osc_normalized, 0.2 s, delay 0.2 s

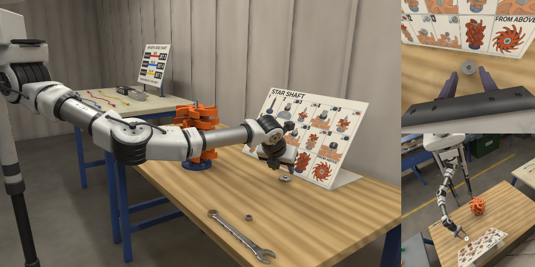R 975 -108 55, 52 43 -74, 64 -77 0, 49. Base. Camera 467 -912 446, 26 92 -29, 96 -28 0

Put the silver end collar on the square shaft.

[0.048, 0.042, -0.045, 0.000, 0.000, 0.000, -0.13, 0.000, 0.000, 0.000]
